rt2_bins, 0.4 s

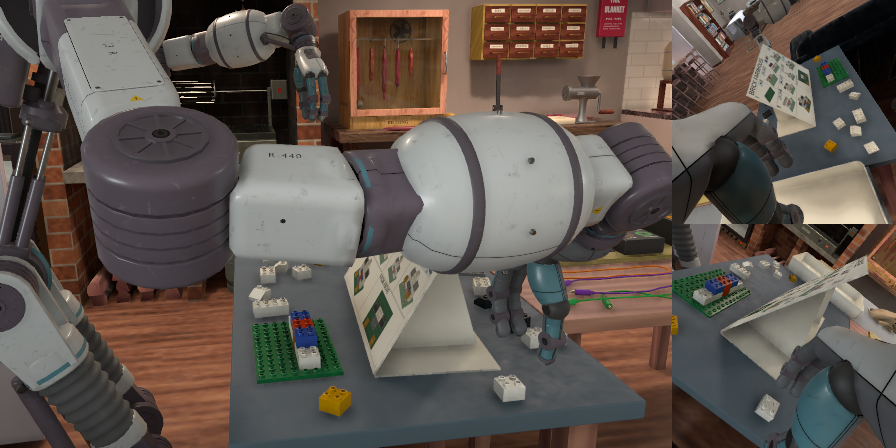R 500 -604 891, 0 0 -100, 16 99 0, 56, tips 21 20 153, 34 96 155, 9 96 154. L 581 297 1107, 0 0 -100, -1 100 0, 46, tips 21 -25 153, 33 -91 155, 9 -91 154. Base. Camera -4 -1130 1224, 40 88 -26, 91 -42 -2

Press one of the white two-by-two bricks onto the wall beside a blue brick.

0 138 154 96 128 129 117 135 128 128 128 128 128 128 128 128 128 128 128 128 128 128 128 156 128 128 128 128 128 128 128 128 128 128 128 128
